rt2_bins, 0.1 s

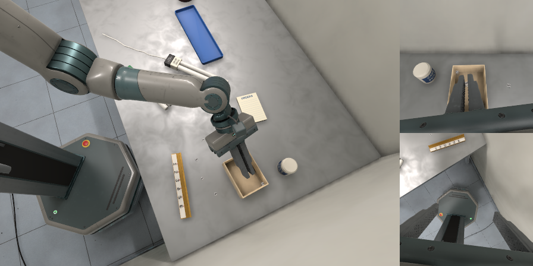R 354 -75 359, 0 0 -100, 0 -100 0, 128. L 783 144 66, 54 -46 -70, -65 -76 0, 8. Camera 665 14 684, -7 32 -94, 97 24 1

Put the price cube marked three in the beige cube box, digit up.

0 128 128 128 128 128 128 0 128 128 121 128 128 128 255
